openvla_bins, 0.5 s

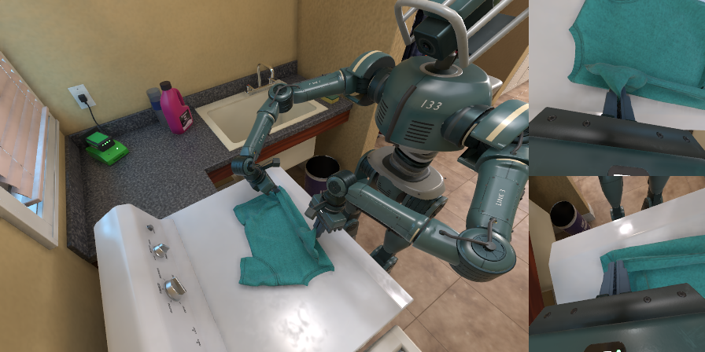R 45 50 937, 54 39 74, 44 62 -65, 2. L 164 179 766, -18 77 62, -38 -63 67, 3. Base. Camera 1686, -8 -70 -71

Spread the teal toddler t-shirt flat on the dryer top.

138 120 125 120 116 141 0 153 108 129 133 137 113 12 128 128 128
